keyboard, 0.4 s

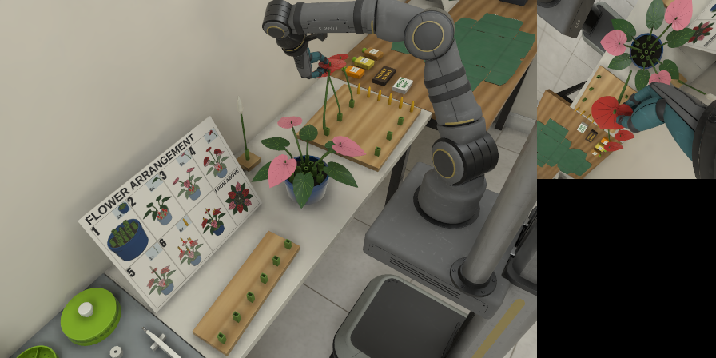R 102 625 961, 69 38 62, -25 92 -29, 0, tips 13 34 103, 18 44 104, 4 44 104. Base. Camera 980, -5 74 67, 100 7 0

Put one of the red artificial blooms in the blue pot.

> a18 f50 s32 e3
